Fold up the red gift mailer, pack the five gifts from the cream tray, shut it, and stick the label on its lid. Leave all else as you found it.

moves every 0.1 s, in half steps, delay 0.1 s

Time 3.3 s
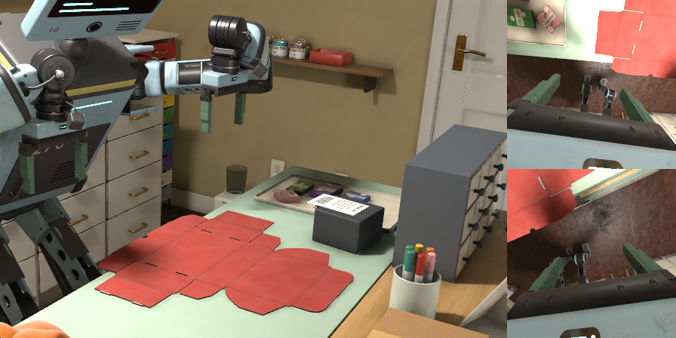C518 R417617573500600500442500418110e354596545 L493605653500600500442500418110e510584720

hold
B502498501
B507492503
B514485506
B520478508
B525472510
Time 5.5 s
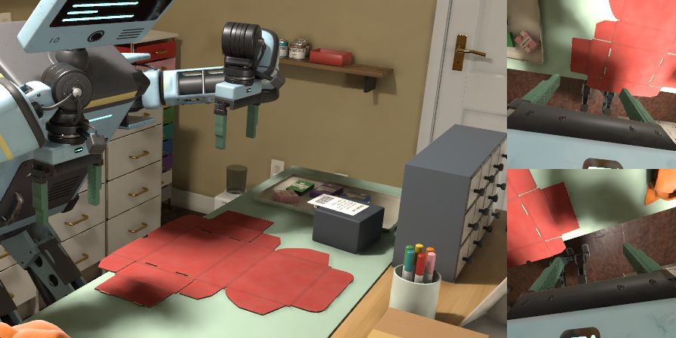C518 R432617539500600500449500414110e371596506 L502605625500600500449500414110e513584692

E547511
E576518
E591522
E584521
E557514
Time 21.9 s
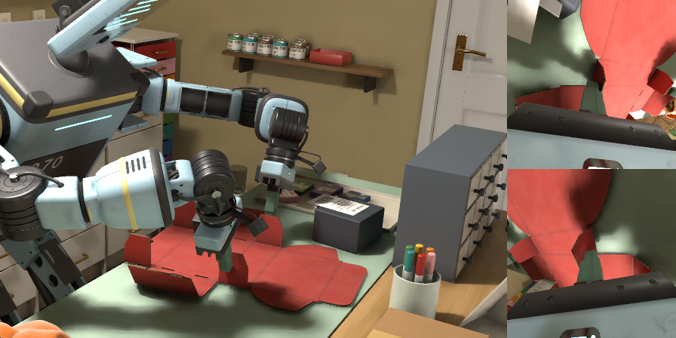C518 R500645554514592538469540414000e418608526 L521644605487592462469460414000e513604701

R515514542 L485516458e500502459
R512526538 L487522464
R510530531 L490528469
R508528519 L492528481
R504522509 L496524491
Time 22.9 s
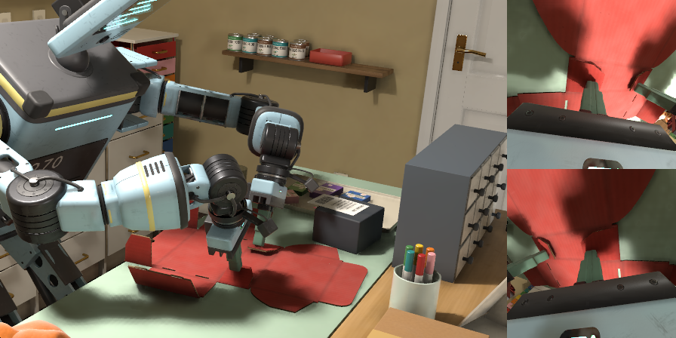C518 R505648565513592536469538413000e423609531 L517648594487593464469462413000e513605689

R427452531466500511540e491452484 L450432557525500491500e501440514
R417504541466500513536e489482488 L429462572523500491500e502458528
R425540544468500513500e495500495 L418482578523500493510
R446548534475500509500e503512504 L408498570521500494500
R464538524485500507500e503512504 L397506558519500494500
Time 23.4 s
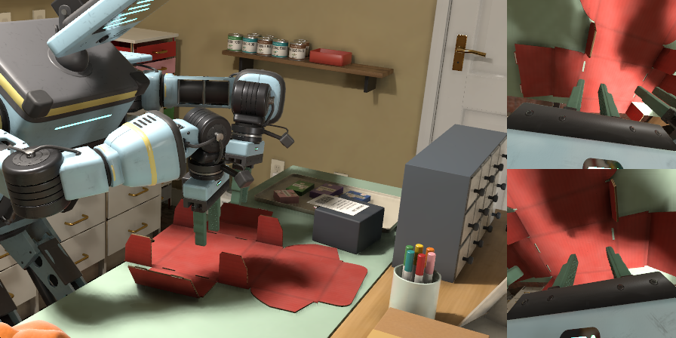C518 R488640573503600507467508406054e422600529 L503632608495598484467483407030e513591692

R482522512493500506500 L397510547517500494500
L404514540516502497500
R500500500500500500500 L427510531512500498500
L449508521510500498500
L474504511
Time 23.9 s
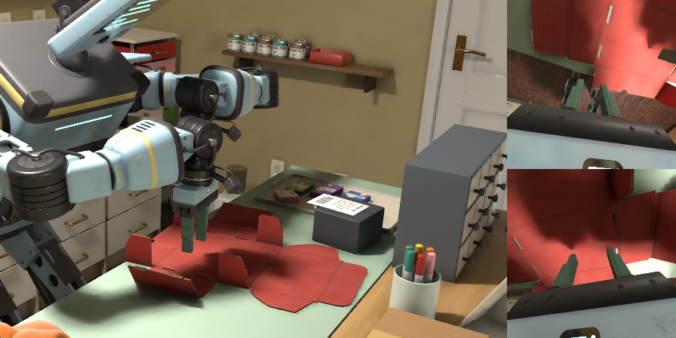C518 R483645576500600500467500406054e423601530 L478634620500600498467498406030e513588689

hold
hold
hold
R500532498 L497520496
R497560496 L495540497500500502496
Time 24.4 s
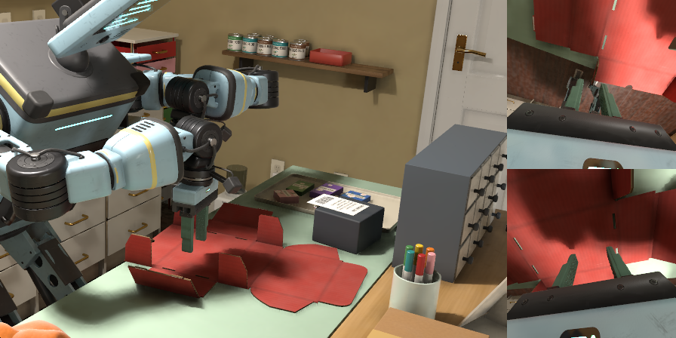C518 R483645576500600500467500406054e423601529 L475634622500600500467500406030e513588688

R497558496 L497544496
R500538498 L500534500500500500496e500510500
R500524498 L500518500e500502502
L502506500500500500496
hold
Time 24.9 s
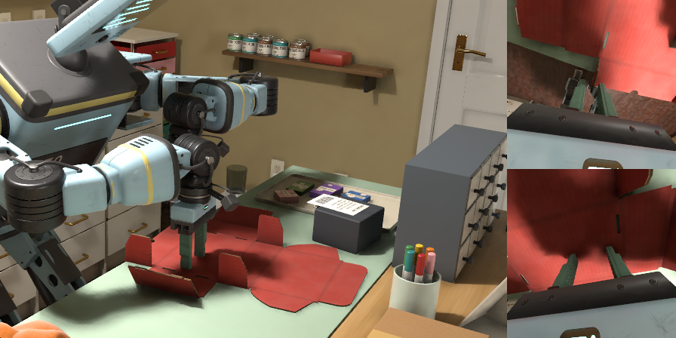C518 R483654575501600500467500406053e421606529 L474643621500600500467500406022e513592687

L502502500500500500496
hold
L502500498500500500496
L502500498
L502500500500500500497
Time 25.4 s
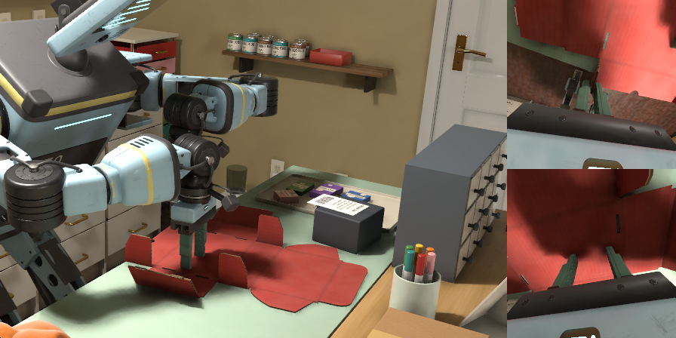C518 R483654575501600500467501406053e421606529 L474643621500600500467500406010e513592687

hold
L502500500500500500497
hold
L505500503502500502500
L514492499506500509500
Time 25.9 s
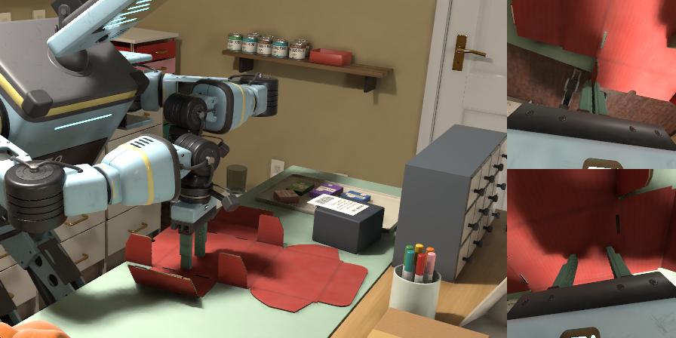C518 R483654576501600500467501406054e422606529 L474643621500600499466499406002e513592687

L527484494507500515500
L538480488508498519506
L545480483508496519500
L549484478508496519500
L549492478508496519506
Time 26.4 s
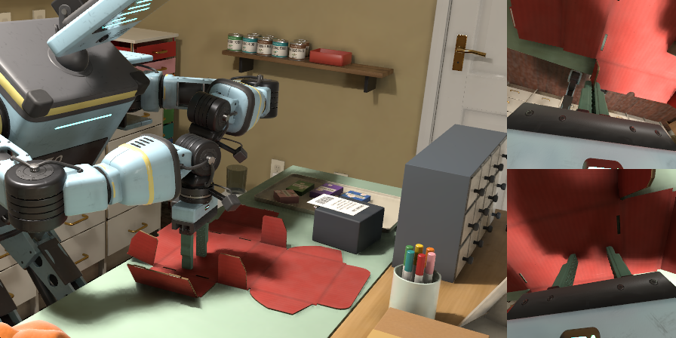C518 R484653575501600500465501406054e422606529 L480640620483598506465500406003e513594688

L548500476506496517500
L548512476506496517500
L545524479506496517500
L539532480506496517500
L533544483504496509500
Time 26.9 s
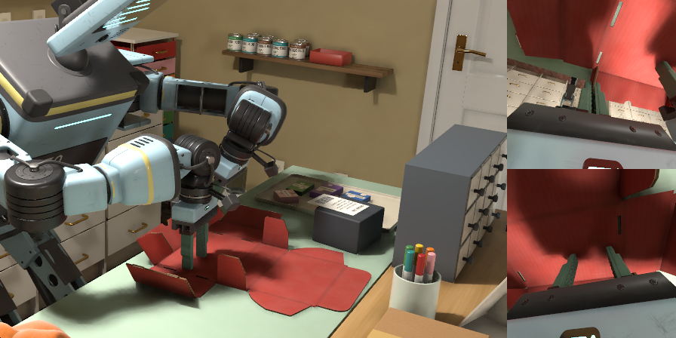C518 R484654575502600500466501406054e422606529 L490639616464592513465500406004e513598684

L525552485503498504500
L514552489
R494518499 L505542493
R490484502 L499530496
R486444503
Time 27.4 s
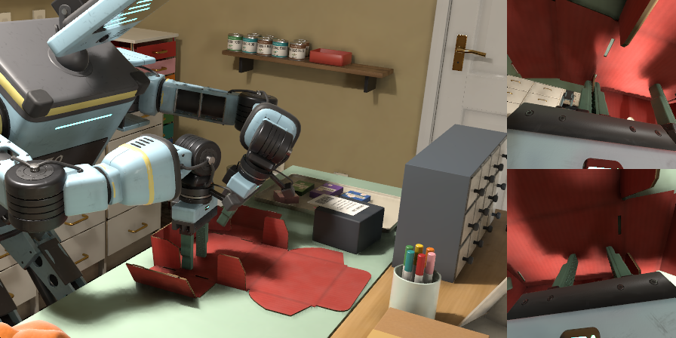C518 R484654575501600500466501406054e422606529 L497647613458590515466500406003e512602680

R489408504
R485406507500500498540e499438494
R473432520496500489540e487446486 L496512501500500500506e501500504
R460464533491500477540 Le500496502
R451486541490500471529
